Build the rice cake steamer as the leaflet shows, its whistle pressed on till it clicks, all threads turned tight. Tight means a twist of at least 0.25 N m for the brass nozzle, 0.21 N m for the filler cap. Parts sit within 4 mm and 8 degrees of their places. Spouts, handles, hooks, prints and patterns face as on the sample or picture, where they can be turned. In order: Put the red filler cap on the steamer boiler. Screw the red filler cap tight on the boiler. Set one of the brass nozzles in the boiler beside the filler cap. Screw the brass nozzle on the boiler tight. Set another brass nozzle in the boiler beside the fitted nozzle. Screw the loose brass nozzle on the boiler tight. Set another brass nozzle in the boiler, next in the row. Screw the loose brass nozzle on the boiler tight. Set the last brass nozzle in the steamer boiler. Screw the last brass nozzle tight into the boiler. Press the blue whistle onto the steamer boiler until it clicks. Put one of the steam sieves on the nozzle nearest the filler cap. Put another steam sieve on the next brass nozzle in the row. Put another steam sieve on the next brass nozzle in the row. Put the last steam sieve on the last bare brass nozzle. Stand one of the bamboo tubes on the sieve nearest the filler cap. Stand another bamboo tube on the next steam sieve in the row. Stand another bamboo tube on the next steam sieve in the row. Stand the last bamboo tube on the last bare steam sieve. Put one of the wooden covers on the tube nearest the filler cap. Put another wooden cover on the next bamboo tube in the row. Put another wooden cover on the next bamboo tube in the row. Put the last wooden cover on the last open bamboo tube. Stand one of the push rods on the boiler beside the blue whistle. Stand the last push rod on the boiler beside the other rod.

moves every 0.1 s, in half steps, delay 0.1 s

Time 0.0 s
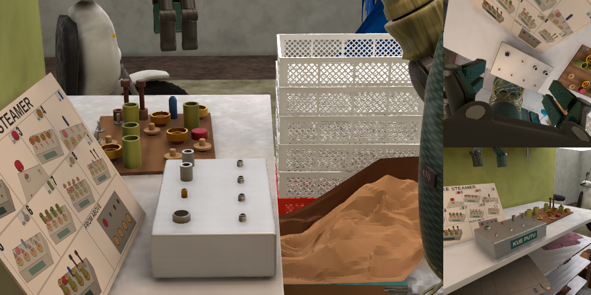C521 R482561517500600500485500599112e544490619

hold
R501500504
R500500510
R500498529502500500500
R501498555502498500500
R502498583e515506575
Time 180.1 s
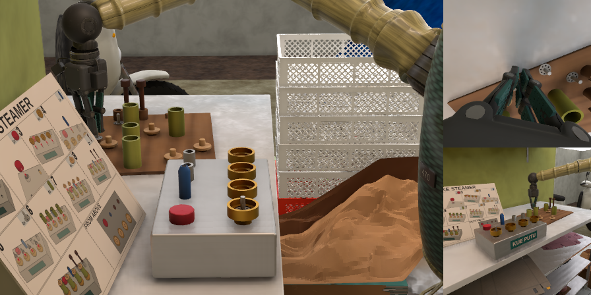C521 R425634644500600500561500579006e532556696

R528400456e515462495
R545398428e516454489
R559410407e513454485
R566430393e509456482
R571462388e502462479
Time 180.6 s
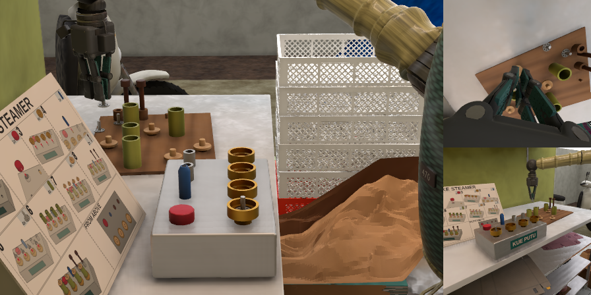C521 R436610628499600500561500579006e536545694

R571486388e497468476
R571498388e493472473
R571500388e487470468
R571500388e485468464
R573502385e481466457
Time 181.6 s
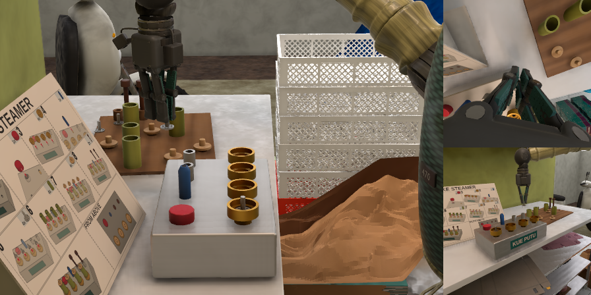C521 R474606568500600501561500579006e528525669

R571504388e476462421
R571504388e477464417
R569506388e478466413
R568508391e482470408
R565508397e484472409
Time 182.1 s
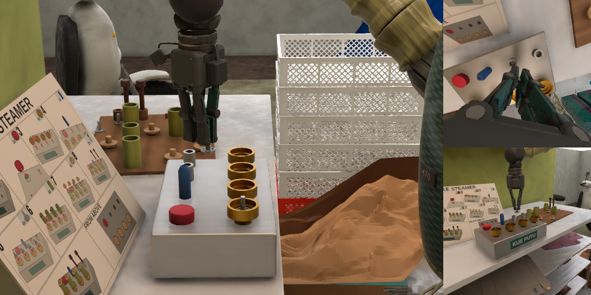C521 R495607535500600501561499579006e523515646

R551508420e487480427
R536508444e490490451
R518506470
R506504489
hold
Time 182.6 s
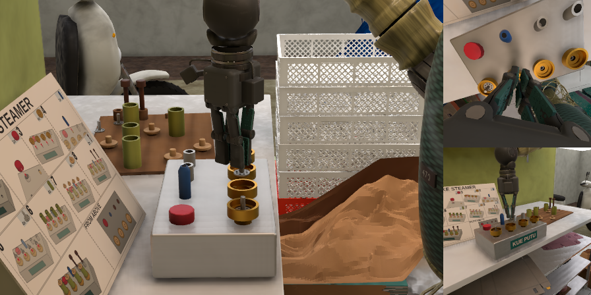C521 R503609522500600501561500579006e521511633

hold
hold
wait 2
R500502500
hold
hold
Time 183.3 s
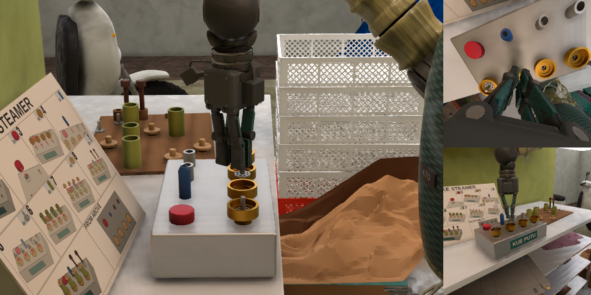C521 R503609522500600500561500579006e521512634

hold
R500508500
R500518502
R500524502
R500522500
R500518498e491508498
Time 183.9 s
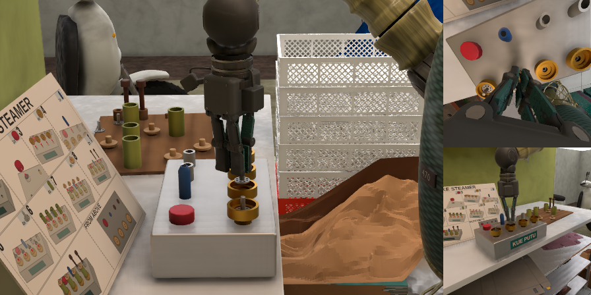C521 R503613522500600500561500579006e520512633

R502512500e492508500
R500508500
R500506500
R500506500
R502506500
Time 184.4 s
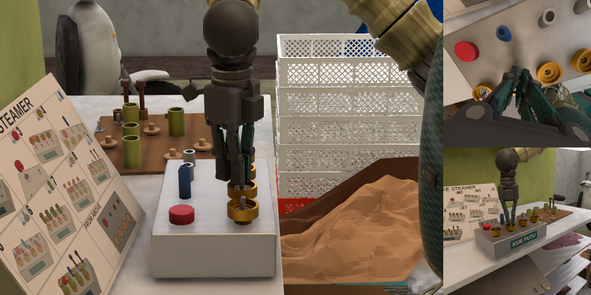C521 R503616522500600500561500579006e519514632

hold
hold
hold
R500502500500500500513
hold
hold
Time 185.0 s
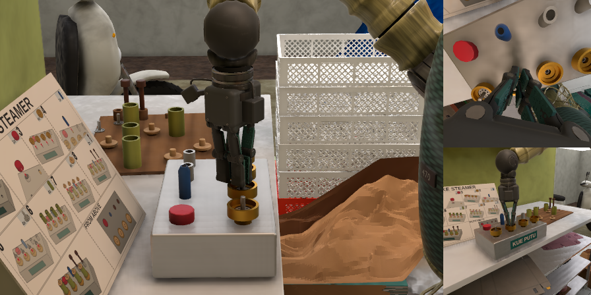C521 R503617522500600500561500579013e519514632

hold
hold
hold
R500492498
R498482500
R495476505
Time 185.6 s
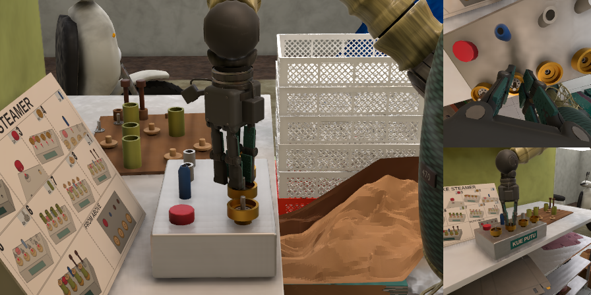C521 R503616522500600500561500579020e520513633

R491478516e507502523
R476486544e507512547
R459496571e510520569
R446498596e514526589
R440498608e518532598
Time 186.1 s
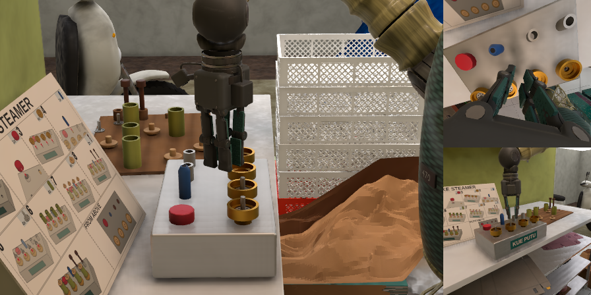C521 R494612537500600500561500579020e522517648

R437500613e522536598
R435500615502500502503e527540595
R435500613e527540586
R435498613e529540582
R435498613e529538576
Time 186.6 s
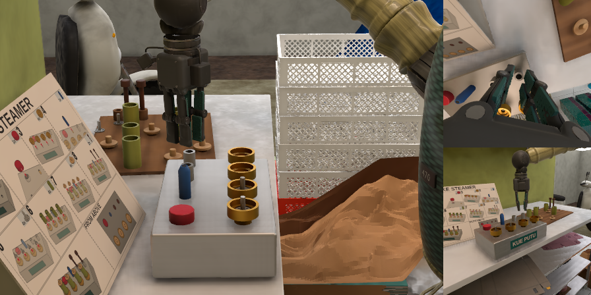C521 R479612565500600500561500579023e529528673

R435500613e530538569
R433500615e529538562
R435500613e525538556
R433502615e524538550
R433504613500500500500e521536543
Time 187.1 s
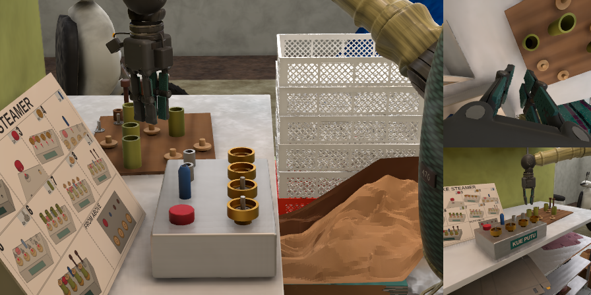C521 R461612596500600500561500579023e537539690

R435508613e518536537
R435512613e513534532
R435518613e509534527
R433520613e504532522
R433524613e501530516
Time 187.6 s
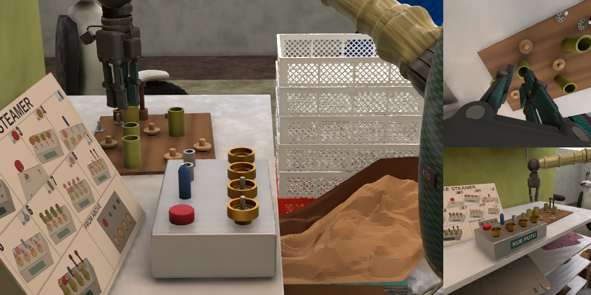C521 R444616627501600499561500579023e540549699

R433526615e496528513
R436524611e493526507
R441522602e490520502
R453520579e487516498
R466514554e489512498
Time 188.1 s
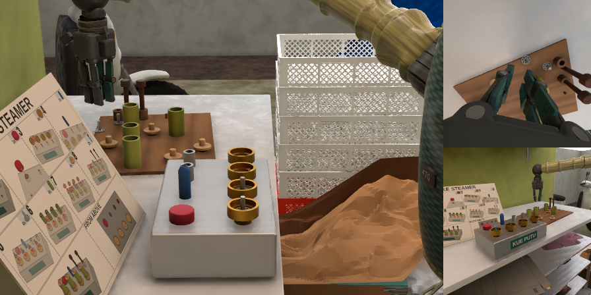C521 R427622657501600499561500579023e538556701

R483510526
R493506507
hold
R500500498
hold
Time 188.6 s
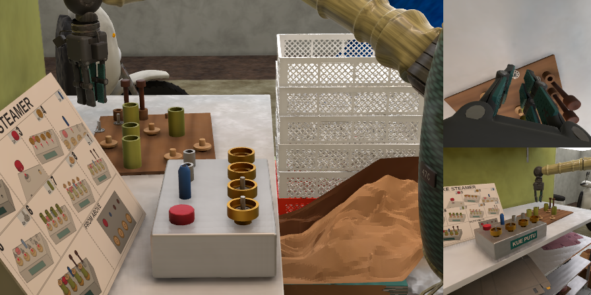C521 R424625662500600500561500579023e537557701

hold
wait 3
R502496498
hold
hold
hold
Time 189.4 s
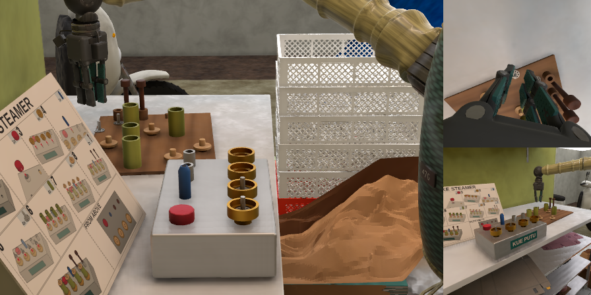C521 R424625662500600500561500579023e537557701

R500514498
R500528498
R502538498
R502542498
R502540500
